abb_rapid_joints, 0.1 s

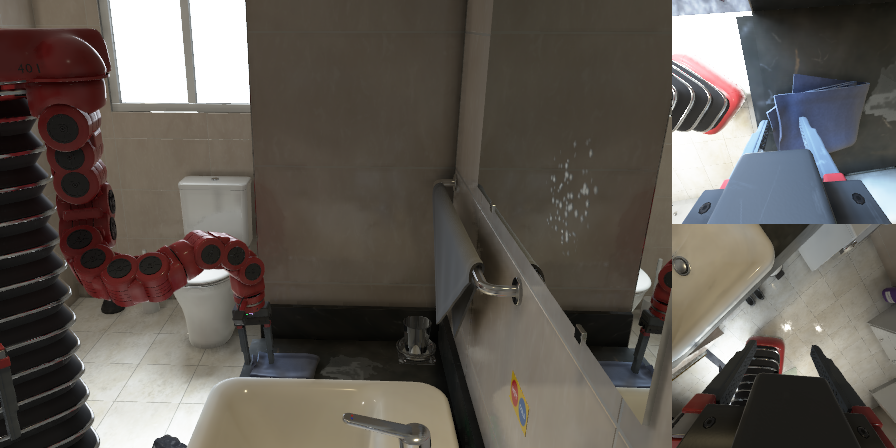R joints 52 35 -34 3 14 -36 19, 654 -169 1169, 0 0 -100, 0 -100 0, 80. L joints 58 1 -29 30 -59 -35 52, 355 431 883, 7 6 -100, 70 70 9, 44. Torso joints 836. Camera 1331 -220 1626, -70 64 -33, 67 74 0
T_ROB_R: MoveAbsJ [52.5,34.8,-33.9,3.4,14.0,-36.2,19.2], vmax, fine, tool0;
T_ROB_R: g_MoveTo 80.0;
T_ROB_L: MoveAbsJ [58.2,1.0,-28.9,29.9,-58.8,-34.6,51.8], vmax, fine, tool0;
T_ROB_L: g_MoveTo 44.2;
Set_torso [836.2];

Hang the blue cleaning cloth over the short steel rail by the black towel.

T_ROB_L: MoveAbsJ [55.3,1.8,-30.4,30.6,-63.5,-35.3,51.3], vmax, fine, tool0;
